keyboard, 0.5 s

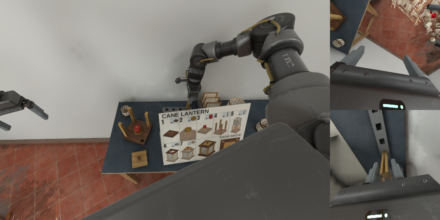R 151 589 510, 0 100 0, -3 0 100, 34. L -508 398 238, 0 100 0, -92 0 -38, 110. Base. Camera 710, 0 81 59, 100 0 0

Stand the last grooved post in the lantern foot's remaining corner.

R> d1 f1 x34
